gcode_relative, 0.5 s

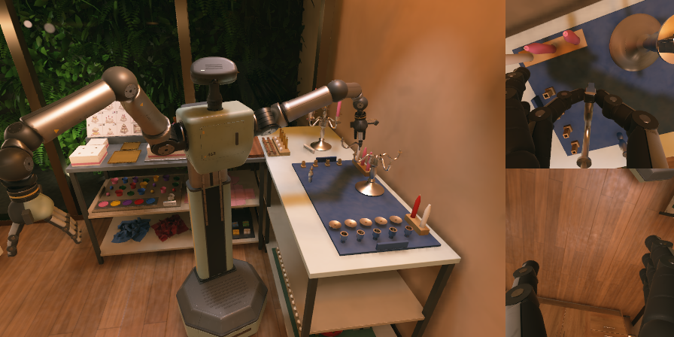R 439 -630 361, 0 0 -100, 0 100 0, 126, tips 0 -75 145, 23 74 147, 0 74 147, -23 74 147. L 111 841 231, 9 14 -99, 75 -67 -3, 8, tips 0 14 144, 23 -78 145, 0 -12 146, -23 -85 142. Base. Camera 1221 -414 914, -78 40 -48, 45 89 1

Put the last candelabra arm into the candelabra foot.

T2 G91 G1 X31.6 Y-3.5 Z13.5 A-0.5 B0.7 C-20.6 S0.0
